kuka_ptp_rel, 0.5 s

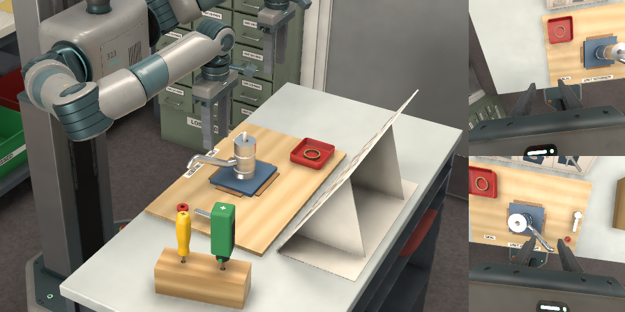R joints 111 39 -86 110 -69 100 -107, 527 -175 170, 1 0 -100, 1 -100 0, 56. L joints 119 38 -89 111 -62 99 -104, 500 167 210, 0 0 -100, 1 -100 0, 58. Torso joints 595. Camera 1344 -1508 1150, -42 72 -55, 86 51 1

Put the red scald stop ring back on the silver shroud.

R: PTP_REL {A1 -5.48, A2 12.17, A3 -2.29, A4 8.29, A5 -6.22, A6 -2.89, A7 -5.24}
R: GRIP(48.2)
L: PTP_REL {A1 -0.12, A2 0.04, A3 -0.05, A4 0.03, A5 -0.11, A6 -0.07, A7 -0.04}
SET_torso({t1 1.0})
